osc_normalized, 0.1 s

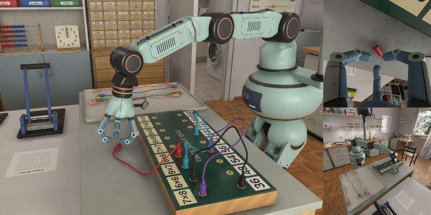R 704 249 30, 18 2 -98, 12 99 5, 28, tips 0 -22 132, 19 11 133, -19 11 132. Base. Camera 762 1005 436, -24 -90 -37, -97 26 0

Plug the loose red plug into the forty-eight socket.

[0.001, 0.002, -0.038, -0.007, 0.001, -0.001, 0.61, 0.000, 0.000, 0.000, 0.000, 0.000, 0.000, 0.000, 0.000, 0.000, 0.000, 0.000, 0.000]
